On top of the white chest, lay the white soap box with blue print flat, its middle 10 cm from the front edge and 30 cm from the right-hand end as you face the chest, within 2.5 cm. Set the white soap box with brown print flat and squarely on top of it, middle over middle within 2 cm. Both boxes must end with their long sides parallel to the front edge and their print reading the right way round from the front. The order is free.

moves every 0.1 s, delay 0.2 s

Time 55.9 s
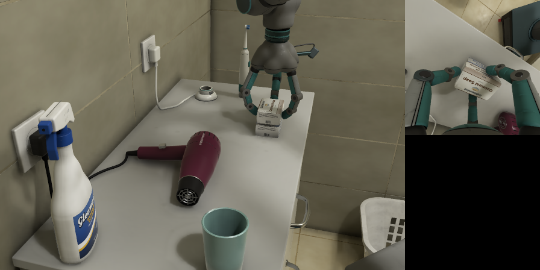C527 R544615516500600500472500404067t500459678i539523678m463522678e583506424

hold
R500500500500499500500i491498498m508498498
R500499500t500500499i497499499m503499499
R500497500t500499500i501500500m499501500
R500490500t500497500i503502500m498502500
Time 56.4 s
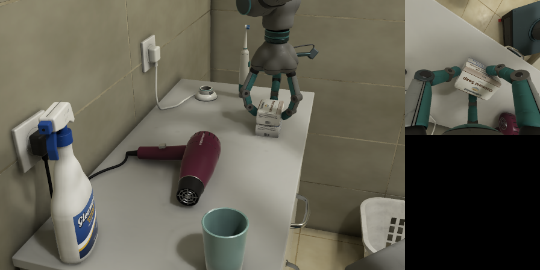C527 R544615516500600500472500404067t500459678i539523678m462522678e583506424

R500480500t500495500i504503500m496503500
R500469500t500482501i515509500m485509500
R500461500t500474501i521512500m478512500
R500458500t500478500i517509500m482510500
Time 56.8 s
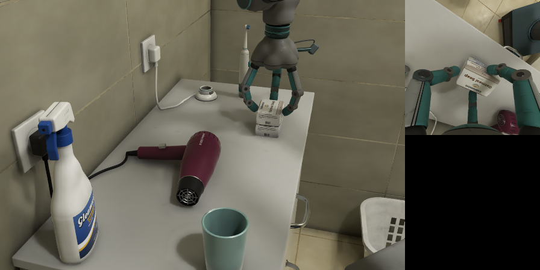C527 R544609516500600500472500404076t500454678i543525679m459524678e584504422

R500462499i509505500
R500470500t500496500
R500479500
R500490500
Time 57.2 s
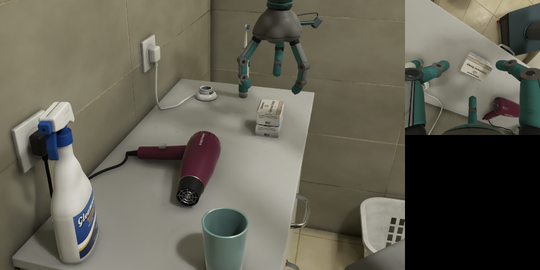C527 R544591516500600501472500404121t500430679i561535679m439535678e586500419

R500496500
hold
hold
hold
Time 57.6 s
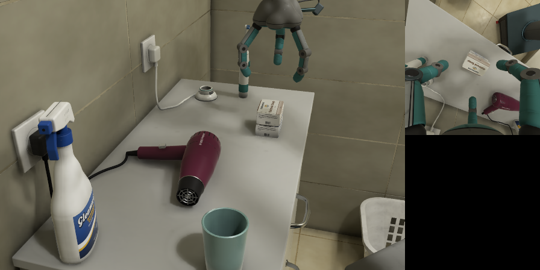C527 R544587516500600500472500404122t500429679i561535679m439536678e586500419

hold
hold
hold
hold
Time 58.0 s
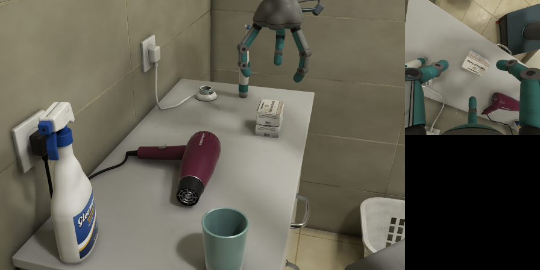C527 R544587516500600500472500404122t500429679i561535679m439536678e586500419

hold
hold
hold
hold
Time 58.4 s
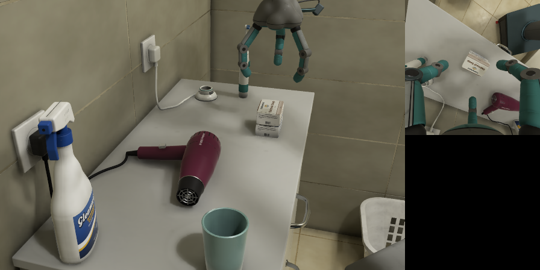C527 R544587516500600500472500404122t500429679i561535679m439536678e586500419

done
